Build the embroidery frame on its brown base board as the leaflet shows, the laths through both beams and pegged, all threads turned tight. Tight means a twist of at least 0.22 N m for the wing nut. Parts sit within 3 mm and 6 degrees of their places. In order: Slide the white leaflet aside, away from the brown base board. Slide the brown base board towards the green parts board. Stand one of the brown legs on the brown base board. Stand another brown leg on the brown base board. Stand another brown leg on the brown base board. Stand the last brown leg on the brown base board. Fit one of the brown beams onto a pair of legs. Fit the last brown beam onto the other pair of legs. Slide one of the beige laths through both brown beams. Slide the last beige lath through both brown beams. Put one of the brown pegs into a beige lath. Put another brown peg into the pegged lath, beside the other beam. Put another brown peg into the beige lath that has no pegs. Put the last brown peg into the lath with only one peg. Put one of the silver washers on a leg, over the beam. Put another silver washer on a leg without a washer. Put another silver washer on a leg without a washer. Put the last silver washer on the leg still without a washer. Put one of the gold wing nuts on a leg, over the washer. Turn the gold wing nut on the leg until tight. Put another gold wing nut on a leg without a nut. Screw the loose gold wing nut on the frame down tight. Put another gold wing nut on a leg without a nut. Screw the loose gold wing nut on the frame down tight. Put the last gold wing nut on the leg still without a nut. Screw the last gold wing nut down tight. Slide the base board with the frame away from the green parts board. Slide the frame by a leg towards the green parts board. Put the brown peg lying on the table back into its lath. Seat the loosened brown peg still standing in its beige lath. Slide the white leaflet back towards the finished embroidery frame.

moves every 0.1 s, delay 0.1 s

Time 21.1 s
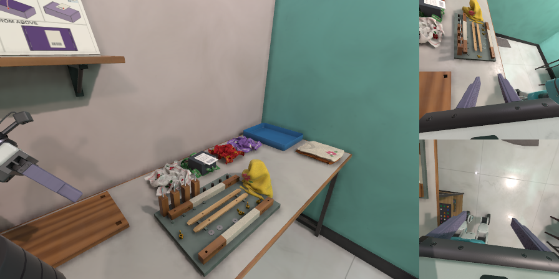C524 R590551259500600500566500425128e599497185 L420582347570572505556451433050e382560274 E549524

hold
L493505506504503503540
L485512514509506508540
L475521524514511514540e498487510
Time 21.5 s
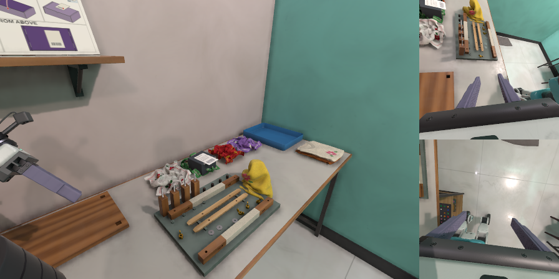C524 R590551259500600500566500425128e599497186 L417584350566575507555459428050e382560275 E549524

L465528532519515519540e499487511
L459532537521518523540
L455534540521521525540
L454535541520522527523
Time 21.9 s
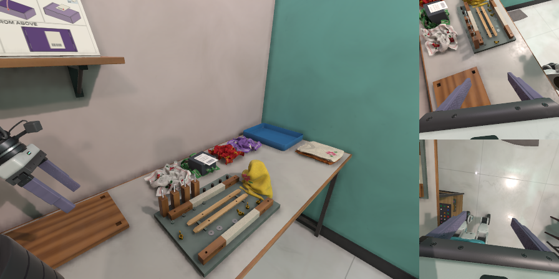C524 R590552259500600500566500425128e599497185 L399599366542589517539499408125e382556282 E549524

L454534542518523528500e503501516
L454533542516523529500e503500517
L453532542514523529500e504501517
L452531540511523530500e505500518
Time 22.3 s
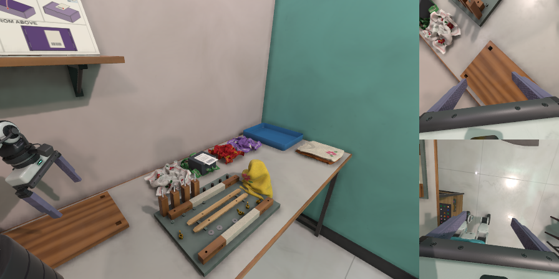C524 R590551259500600500566500425128e599497185 L379613384511595529497530405128e383556290 E549524

L452530539509523531500e506501518
L450530534507523533500
L447530528505523533500
L443528518503521532500
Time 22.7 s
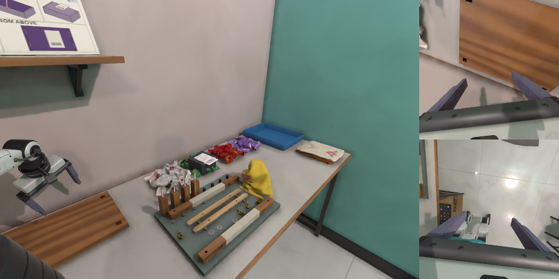C524 R590551259500600500566500425128e599497185 L357627398479589540450525417128e386556299 E549524

L443524509501518530500e504508508
L452518500500514523500
L465512495500509516500e501510496
L478507494500505509500e500508496
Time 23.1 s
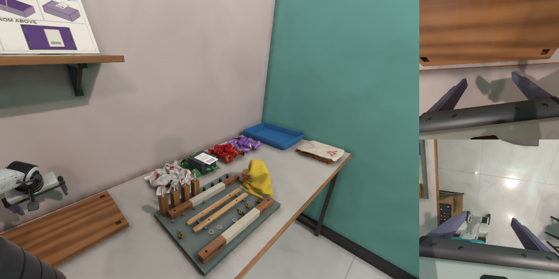C524 R590551259500600500566500425128e599497185 L338634400460579546429505430128e387558301 E549524

L489504496500502505500
L495502498
hold
hold
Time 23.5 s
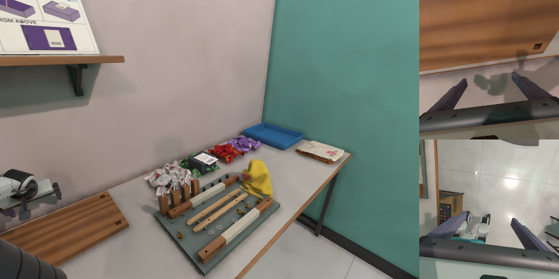C524 R590551259500600500566500425128e599497186 L333636398456577547426500432128e387560300 E549524

L500500500
L500501500
L501507500
L501513500
L502517501
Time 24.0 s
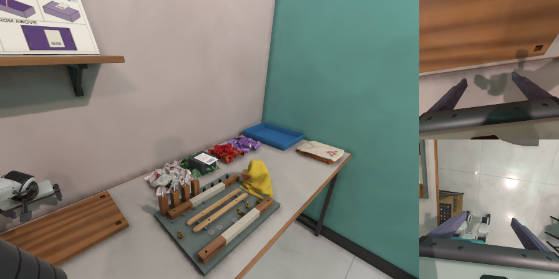C524 R590551259500600500566500425128e599497186 L333639398456576547426500432128e388561301 E549524

L502519501
L502518500
L503515498
L505508496e500506495
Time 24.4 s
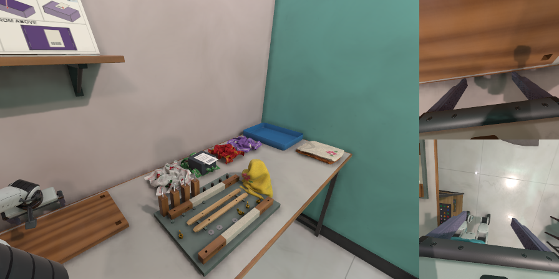C524 R590551259500600500566500425128e599497185 L334646398456576547426500432128e390564303 E549524

L506503494
L511500494
L516501493500500499500
L520502491
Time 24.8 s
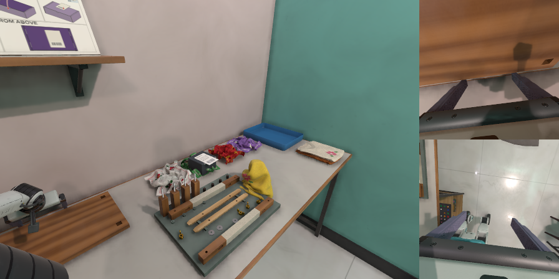C524 R590551259500600500566500425128e599497185 L337647397456576548426500432128e389565300 E549524

L522503491
L523504491
L524505491
L524506491498501498500e497502489
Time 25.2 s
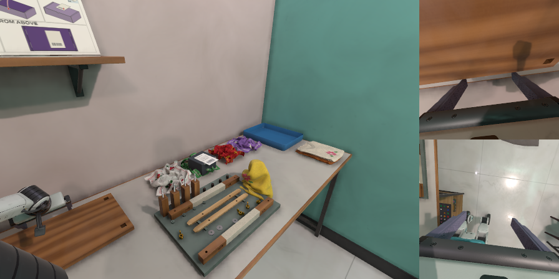C524 R590551259500600500566500425128e599497186 L344646394455575549427500432128e387564295 E549524

L523506491e498504490
L522506492
L522506492
L522506492
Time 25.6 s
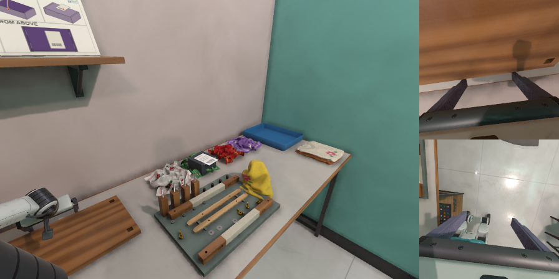C524 R590552259500600500566500425128e599497186 L353647391455575549426500433128e385565290 E549524

L522506492
L523506493
L523506493e500505495
L523506492
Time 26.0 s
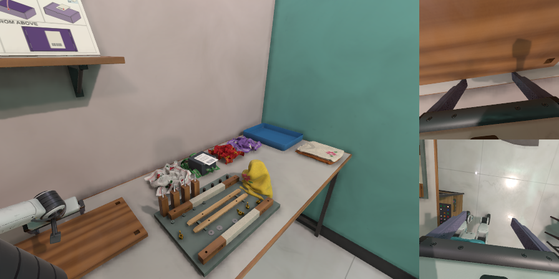C524 R590551259500600500566500425128e599497186 L361646388455575549426499433128e385566287 E549524

L522506492
L521506493
L519506493
L513506495
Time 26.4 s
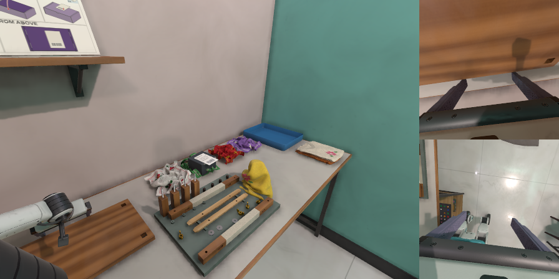C524 R590551259500600500566500425128e599497186 L368646386455575549426499433128e385566286 E549524

hold
hold
L511506496
L517506494
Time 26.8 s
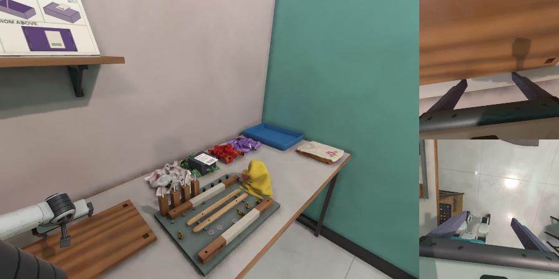C524 R590551259500600500566500425128e599497186 L369646386455575549426499433128e385566286 E549524

L522506492
L522507492e499494504
L521507493e499494504
L522507492
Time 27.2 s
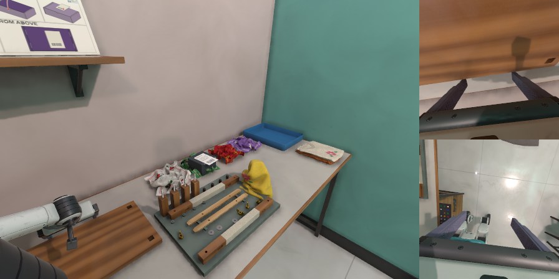C524 R590551259500600500566500425128e599497186 L376646384455575549426499433128e384564286 E549524

L521506492
L519506494
L513506496
hold
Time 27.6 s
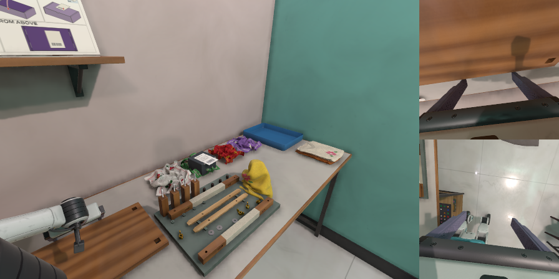C524 R590551259500600500566500425128e599497186 L381646382455575549426498433128e384564286 E549524

hold
L506499498e498492501
L506492498499499496460e497484503
L505484498500499497460
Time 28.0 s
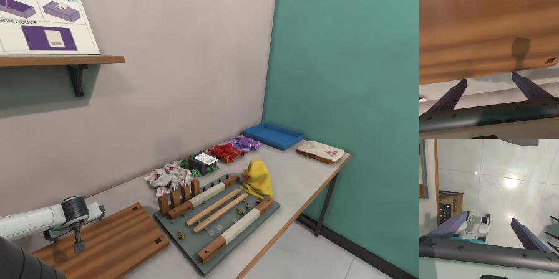C524 R590551259500600500566500425128e599497185 L382645381456576548426499433128e384563287 E549524

L502478499500499499460
L504470499500498498500
L511462498500496495460e497491493
L526460494501489489460e499499496
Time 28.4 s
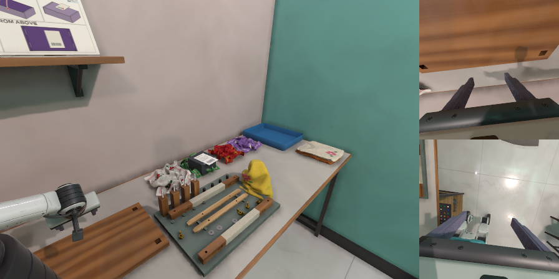C524 R590551259500600500566500425128e599497185 L384634381458577547428502431077e383557285 E549524

L542464490501481484475e502506507
L554476489501476480500e506511519
L560487490500473478500e510513529
L561493496499470479500e514511539
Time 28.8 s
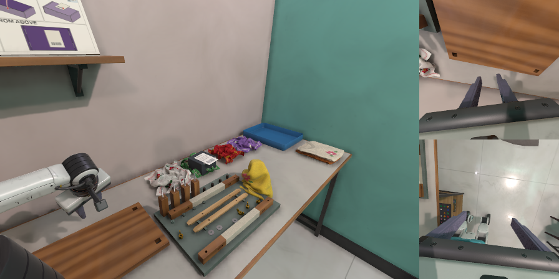C524 R590551259500600500566500425128e599497186 L403620376467587538454520414042e383558287 E549524

L559495504498469480500e518506546
L556496513497468481500e522498550
L553495520495468482500e526490551
L551494527494468483500e530479551
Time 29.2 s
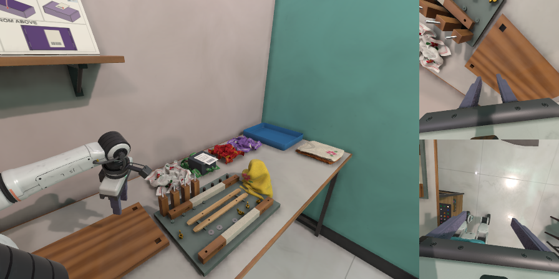C524 R590551259500600500566500425128e599497185 L432617381482597519513521403042e394559312 E549524

L548494532494468485500e533473547
L543494534494470487500e536468543
L538494534494473489500e537466536
L528497525495480493500e530475525
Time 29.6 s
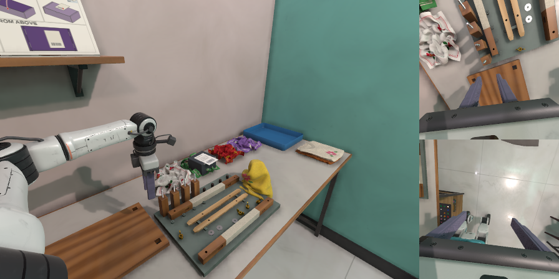C524 R590551259500600500566500425128e599497185 L451615395496600503558504418042e410545332 E549524

L517498516498488496500e520487515
L508499508500495497500e508496505
Le501500501
L500501501501500500500
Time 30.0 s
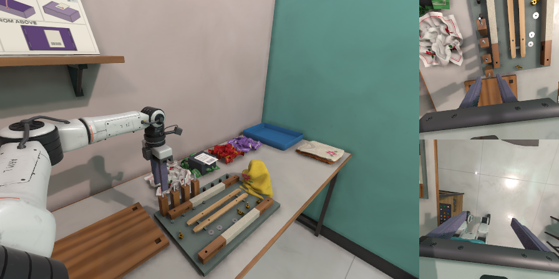C524 R590551259500600500566500425128e599497186 L456614399500600500567500425042e416541336 E549524

hold
L499501500500500500500
L499501500
L499507500
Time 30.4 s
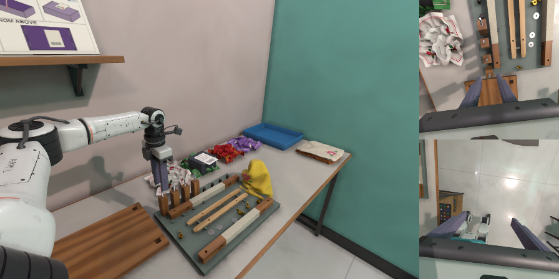C524 R590551259500600500566500425128e599497186 L456614399500600500567500426042e416541336 E549524

L500515500
L500521500
L500524500
L500522500
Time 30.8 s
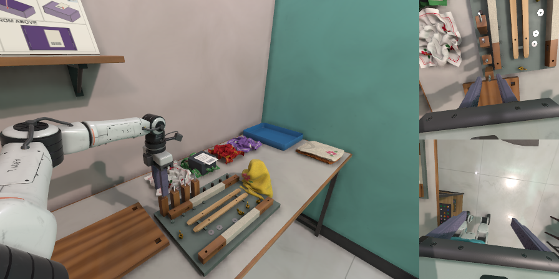C524 R590551259500600500566500425128e599497186 L456623399500600500567500426042e417542336 E549524

L500518500500500500500
L500516500
L500517500
Re500499500 L500517500e503506502
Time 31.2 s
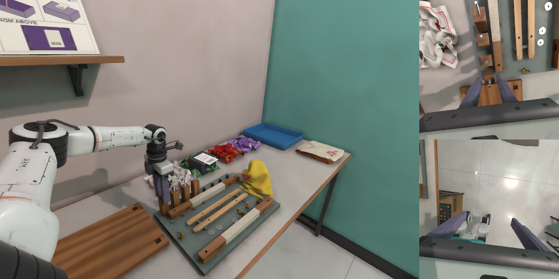C524 R590551259500600500566500425128e599497186 L456630399500600500567500426042e418542337 E549524

L500516500e502507502
L499512500
L500506500
hold
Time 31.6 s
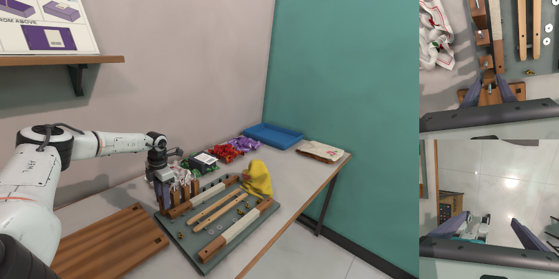C524 R590551259500600500566500425128e599497185 L456636399500600500567500426042e419544338 E549524

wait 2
L500500500500500500460
L500500500500500500460
L500500500500500500460
L500500500500500500472
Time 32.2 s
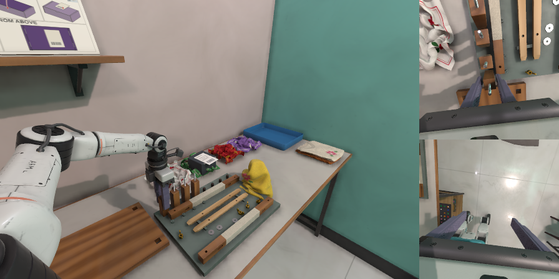C524 R590551259500600500566500425128e599497186 L456636399500600500567500426028e419544338 E549524

hold
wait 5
L500494500
L500487500
L498482501
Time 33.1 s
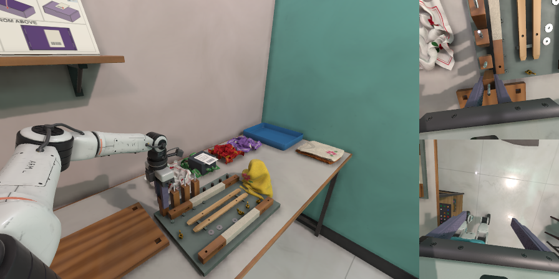C524 R590551259500600500566500425128e599497185 L456634399500600500567500426027e418544337 E549524

L492480501
L478483502
L464487504
L456493504
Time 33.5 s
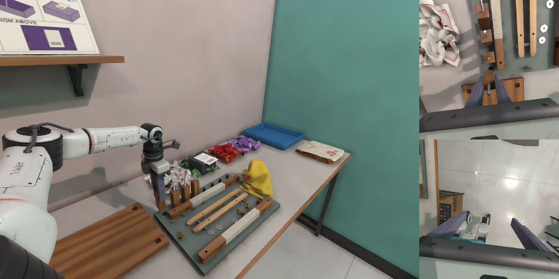C524 R590551259500600500566500425128e599497186 L451627400500600500567500426027e415544335 E549524

L453498504500501500500
L454501504
L457503504
L468502504
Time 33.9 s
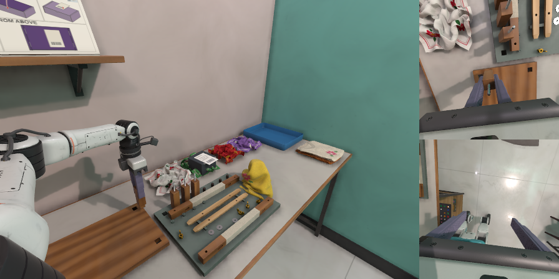C524 R590551259500600500566500425128e599497185 L428626402501600500566499425027e408546330 E549524

L481501503
L491501501
hold
L500500500
